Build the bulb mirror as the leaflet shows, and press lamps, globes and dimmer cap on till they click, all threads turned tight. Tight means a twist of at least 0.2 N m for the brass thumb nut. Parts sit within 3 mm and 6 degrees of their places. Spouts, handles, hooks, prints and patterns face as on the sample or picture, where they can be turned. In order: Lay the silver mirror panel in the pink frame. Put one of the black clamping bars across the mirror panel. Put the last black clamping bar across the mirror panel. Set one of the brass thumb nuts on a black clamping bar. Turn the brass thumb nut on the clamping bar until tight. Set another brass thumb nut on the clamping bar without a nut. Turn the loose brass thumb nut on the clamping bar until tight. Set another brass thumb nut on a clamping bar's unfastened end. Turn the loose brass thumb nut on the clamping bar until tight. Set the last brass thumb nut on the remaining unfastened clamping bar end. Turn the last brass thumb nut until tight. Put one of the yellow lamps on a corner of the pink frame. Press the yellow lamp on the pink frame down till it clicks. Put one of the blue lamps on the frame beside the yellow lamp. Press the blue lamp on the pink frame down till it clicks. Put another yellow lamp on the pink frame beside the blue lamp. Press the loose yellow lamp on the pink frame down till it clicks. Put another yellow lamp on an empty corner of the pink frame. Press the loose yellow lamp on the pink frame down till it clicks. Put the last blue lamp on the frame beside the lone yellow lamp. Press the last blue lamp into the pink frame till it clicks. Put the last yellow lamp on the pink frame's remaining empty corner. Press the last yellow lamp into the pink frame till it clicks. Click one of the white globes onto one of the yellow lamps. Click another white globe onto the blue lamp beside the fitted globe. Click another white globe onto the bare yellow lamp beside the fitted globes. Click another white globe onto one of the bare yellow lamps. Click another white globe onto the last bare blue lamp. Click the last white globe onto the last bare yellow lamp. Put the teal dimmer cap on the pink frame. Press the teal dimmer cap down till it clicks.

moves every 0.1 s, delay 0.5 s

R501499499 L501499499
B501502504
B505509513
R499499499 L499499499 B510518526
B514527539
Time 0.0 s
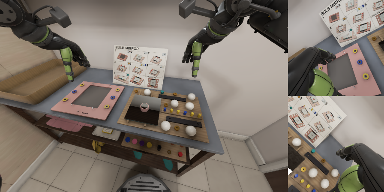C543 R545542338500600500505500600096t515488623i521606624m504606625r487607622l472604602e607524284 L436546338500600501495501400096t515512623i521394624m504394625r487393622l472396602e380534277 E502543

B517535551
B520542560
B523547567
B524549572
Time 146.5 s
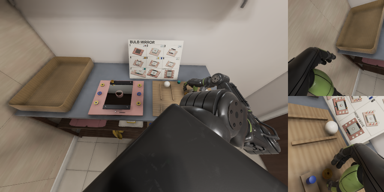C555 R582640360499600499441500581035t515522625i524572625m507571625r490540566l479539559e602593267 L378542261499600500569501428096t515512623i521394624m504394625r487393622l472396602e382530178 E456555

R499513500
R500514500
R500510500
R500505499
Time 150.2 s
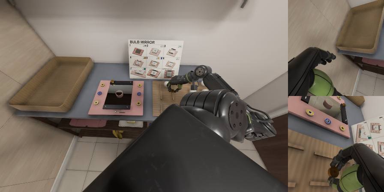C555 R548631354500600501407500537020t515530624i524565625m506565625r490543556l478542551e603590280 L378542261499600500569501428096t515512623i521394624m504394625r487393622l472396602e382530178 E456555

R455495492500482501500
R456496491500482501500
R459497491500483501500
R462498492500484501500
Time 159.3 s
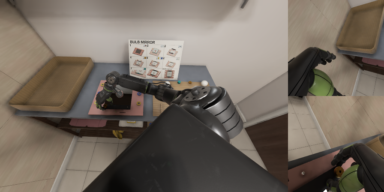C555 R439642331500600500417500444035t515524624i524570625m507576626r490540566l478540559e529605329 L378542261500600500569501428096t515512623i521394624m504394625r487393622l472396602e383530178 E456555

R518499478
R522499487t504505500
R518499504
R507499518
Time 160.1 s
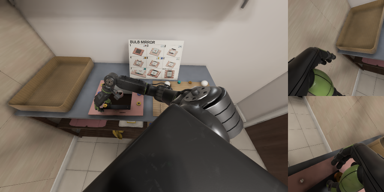C555 R438642327500600500417500444034t515522624i524571625m506570625r490540566l478540559e528606328 L378542261500600500569501428096t515512623i521394624m504394625r487393622l472396602e383530178 E456555

R495499481
R508498475
R519498478
R522499487t505505500
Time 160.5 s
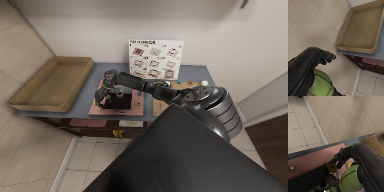C555 R435643335500600500417500444033t515523624i524573625m506571625r490540566l478540559e525603330 L378542261500600500569500428096t515512623i521394624m504394625r487393622l472396602e383530178 E456555

R518499504i500501500
R507500518t501501500
R494500526
R484499524
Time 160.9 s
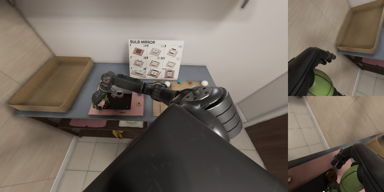C555 R434642328500600500417500444038t511518624i524570626m506570625r490540566l478540559e523604329 L378542261500600500569500428096t515512623i521394624m504394625r487393622l472396602e383530178 E456555

R481499513m500495499
R485499497i499495499
R495499481i500498500
R507499475
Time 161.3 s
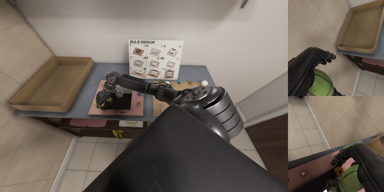C555 R439642331500600500417500444035t516523624i524571626m507575626r490540566l478540559e529605330 L378542261500600500569501428096t515512623i521394624m504394625r487393622l472396602e383530178 E456555

R519499479t500501500
R522499487t504505500m500501500
R518499504
R507499518t501501500i500501500
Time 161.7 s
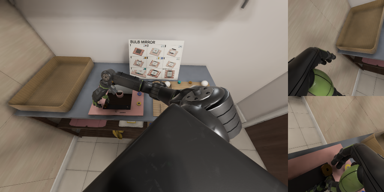C555 R432642333500600500417500444033t516523624i524571625m506570625r490540566l478540559e521603330 L378542261500600500569500428096t515512623i521394624m504394625r487393622l472396602e383530178 E456555

R494500525
R484499523m499496499
R481499513m499494499
R485499498i499496499m500498500
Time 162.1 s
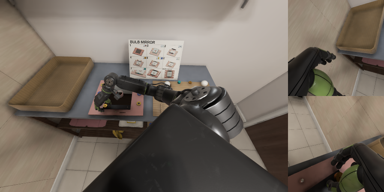C555 R438642327500600500417500444033t515523624i524570626m506571625r490540566l478540559e528606329 L378542261500600500569501428096t515512623i521394624m504394625r487393622l472396602e383530178 E456555

R495499481
R508498475m500501500
R519499478
R522499487
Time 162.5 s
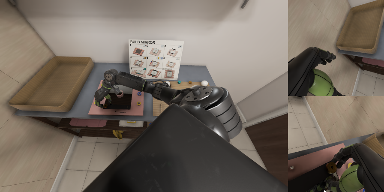C555 R435642335500600500417500444034t515523624i524573626m506571625r490540566l478540559e525603330 L378542261500600500569500428096t515512623i521394624m504394625r487393622l472396602e383530178 E456555

R517499504
R507499518
R494500525
R489500520t500499500i500502500m500498499
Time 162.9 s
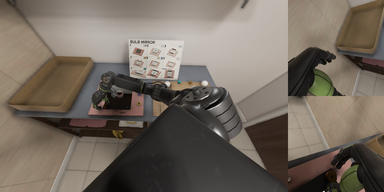C555 R434642328500600501417500444037t511518625i524570625m506570625r490540566l478540559e523604329 L378542261500600500569500428096t515512623i521394624m504394625r487393622l472396602e383530178 E456555

R493499502
R498499490
R500498491t500499500
hold
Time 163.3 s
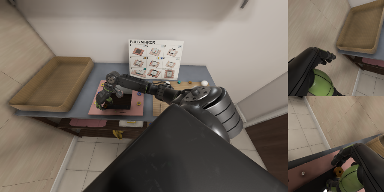C555 R439642331500600500417500444036t515523624i524570625m507576626r490540566l478540559e529605330 L378542261500600500569501428096t515512623i521394624m504394625r487393622l472396602e383530178 E456555

hold
hold
hold
hold
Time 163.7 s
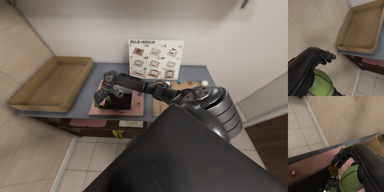C555 R436642331500600500417500444036t515522624i524573625m507572625r490540566l478540559e526604330 L378542261500600500569500428096t515512623i521394624m504394625r487393622l472396602e383530178 E456555

R501499499
hold
hold
R501499500
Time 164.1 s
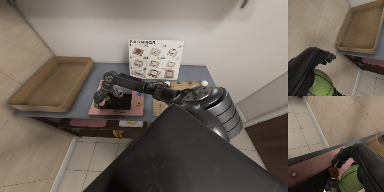C555 R436642331500600500417500444036t515521624i524573625m507572625r490540566l478540559e525604330 L378542261500600500569500428096t515512623i521394624m504394625r487393622l472396602e383530178 E456555

hold
R500499501t500501500i500498500m500499500
R493499507t500505499i500499500r500500499
R487499512t500501500i500499500r500501500
R491499500t500505499i500499500m500498500r500500499
R501499482t500499500m500500501r500500501
R513499477
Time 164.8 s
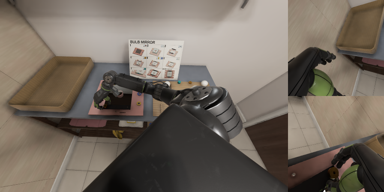C555 R436642331500600500417500444036t515521624i524573625m507572625r490540566l478540559e525604329 L378542261500600500569500428096t515512623i521394624m504394625r487393622l472396602e383530178 E456555

R522499480m500501500
R522499494t508505500
R515499512t503503500
R501499522t500501500
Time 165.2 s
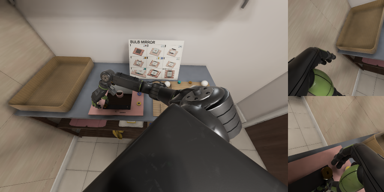C555 R432642332500600500417500444032t513524624i524571625m506570625r490540566l478540559e521603329 L378542261500600500569500428096t515512623i521394624m504394625r487393622l472396602e383530178 E456555

R488500526t499500500m500499500
R482500519m499495499
R481499506
R489499488
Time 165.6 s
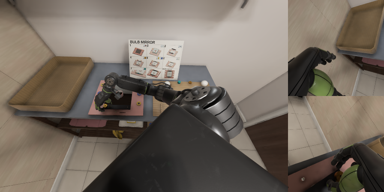C555 R439642328500600500417500444034t516522624i524570625m507571625r490540567l478540559e528606329 L378542261500600500569501428096t515512623i521394624m504394625r487393622l472396602e383530178 E456555

R501498476
R514498475
R522499481
R520499495t505506500
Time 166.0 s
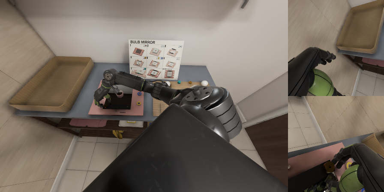C555 R434643335500600500417500444034t515523624i524572625m506571625r490540567l478540559e524603330 L378542261500600500569500428096t515512623i521394624m504394625r487393622l472396602e383530178 E456555

R514499513
R502500523
R489500526m500499500
R482499518m499494499
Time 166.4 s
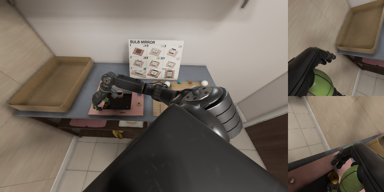C555 R435642327500600500417500444037t513519624i524571625m506571625r490540567l478540559e524604329 L378542261500600500569500428096t515512623i521394624m504394625r487393622l472396602e383530178 E456555

R481499506t500499500
R489499488i499497500m500499500
R500498476
R513499475
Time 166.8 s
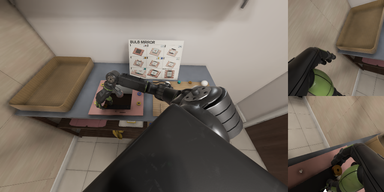C555 R438642332500600500417500444036t515523624i524572625m507575626r490540567l478540559e528604330 L378542261500600500569501428096t515512623i521394624m504394625r487393622l472396602e383530178 E456555

R522499481t503503500
R521499495t505507500i500501500
R515499513t501503500
R501499523t500501500
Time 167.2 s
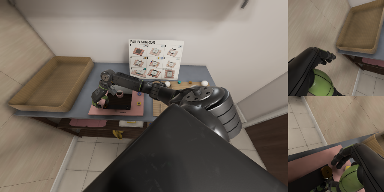C555 R432643332500600500417500444034t515522624i524570625m506570625r490540567l478540559e521603329 L378542261500600500569500428096t515512623i521394624m504394625r487393622l472396602e383530178 E456555

R488499526m500499500
R482500519m499495499
R481500506i499496500m500497499
R489499488
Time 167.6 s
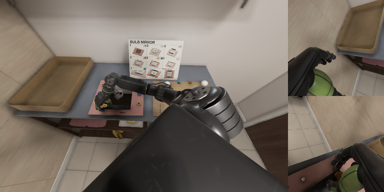C555 R439642328500600500417500444033t515523625i523571625m506570625r490540567l478540559e529605329 L378542261500600500569501428096t515512623i521394624m504394625r487393622l472396602e383530178 E456555

R500498476i500499500
R513498476m500501500
R522499481
R521499494t506506499
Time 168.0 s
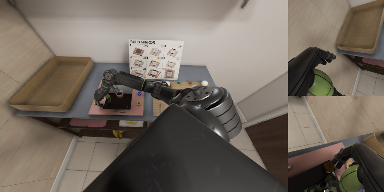C555 R434643336500600500417500444033t515523625i524572626m506571626r490540567l478540559e524603331 L378542261500600500569500428096t515512623i521394624m504394625r487393622l472396602e383530178 E456555

R514499512
R501499523t501500500
R489500526t499499500m500499500
R482500518m499494499
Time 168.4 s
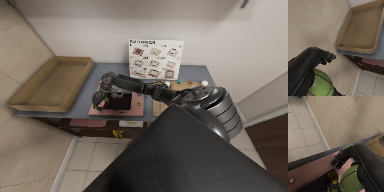C555 R435642327500600500417500444037t512519625i524570626m507571625r490540567l478540559e524604329 L378542261500600500569500428096t515512623i521394624m504394625r487393622l472396602e383530177 E456555

R481499506
R489499488
R500498476
R513498476
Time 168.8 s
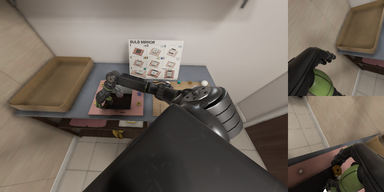C555 R438642332500600500417499444036t516523624i524573626m507576626r490540567l478540559e528604330 L378542261500600500569501428096t515512623i521394624m504394625r487393622l472396602e383530178 E456555

R522499481
R521499495t506506500
R515499512t502503500
R501499523
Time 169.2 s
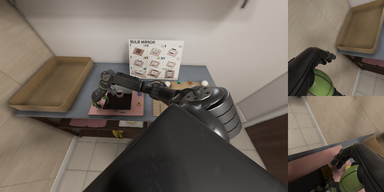C555 R432643332500600500417500444034t514522624i524571626m506570625r490540567l478540559e521603329 L378542261500600500569500428096t515512623i521394624m504394625r487393622l472396602e383530178 E456555

R488500526m500499500
R482500519t499500500m499494499
R481500506m500497499
R489499488
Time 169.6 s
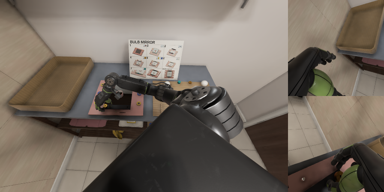C555 R439642328500600500417500444033t515523624i524571626m506570625r490540567l478540559e529605329 L378542261500600500569501428096t515512623i521394624m504394625r487393622l472396602e383530178 E456555

R501498476m500501500
R514498475m500501500
R522499481t504502500
R520499495t506506500
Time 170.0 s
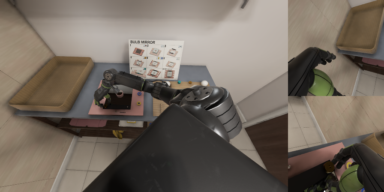C555 R434643336500600500417500444033t515523624i524572626m506571626r490540567l478540559e524602331 L378542261500600500569500428096t515512623i521394624m504394625r487393622l472396602e383530178 E456555

R514499512t502502500
R501499523
R489499526
R482500518m499494499
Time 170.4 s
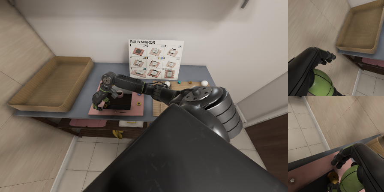C555 R435642327500600500417500444037t512519624i524571626m506571625r490540567l478540559e524604329 L378542261500600500569500428096t515512623i521394624m504394625r487393622l472396602e383530178 E456555

R481500506
R489499488m500499500
R501498476
R514498475
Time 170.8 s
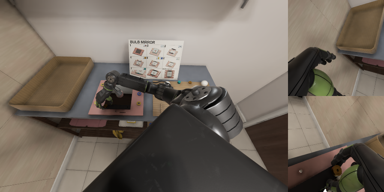C555 R438642332500600500417500444036t515523624i524573626m507576626r490540567l478540559e528604330 L378542261500600500569501428096t515512623i521394624m504394625r487393622l472396602e383530178 E456555

R522499481
R520499495t505506500
R514499513t501502500
R501499523
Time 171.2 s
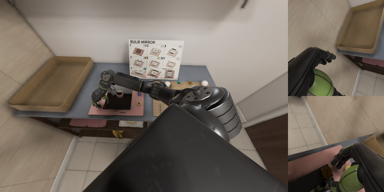C555 R432643332500600500417500444033t515522624i524571626m506570625r490540567l478540559e521602330 L378542261500600500569500428096t515512623i521394624m504394625r487393622l472396602e383530178 E456555

R490500525t499498500i500502500m500501500
R490500512m499496499
R495499493i499498499
R499498488t500499500i499496499
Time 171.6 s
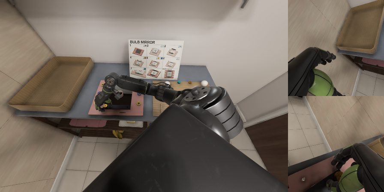C555 R439642328500600500417500444033t516523625i524571626m506570625r490540567l478540559e529605329 L378542261500600500569501428096t515512623i521394624m504394625r487393622l472396602e383530178 E456555

Ri500499500
hold
hold
R500500501499500501500t500505500i500495500m500495500
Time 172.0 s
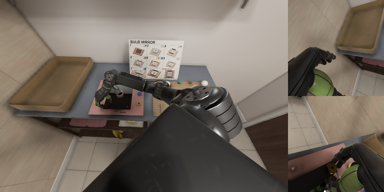C555 R436642333500600500417500444037t515522625i524574626m506572625r490540567l478540559e526603331 L378542261500600500569500428096t515512623i521394624m504394625r487393622l472396602e383530178 E456555

R499501502499500502500
Rt500505500i500494500m500495500
R501500500500501500500t500505500i500495500m500495500
R501499500500503500500t500505500i500495500m500495500
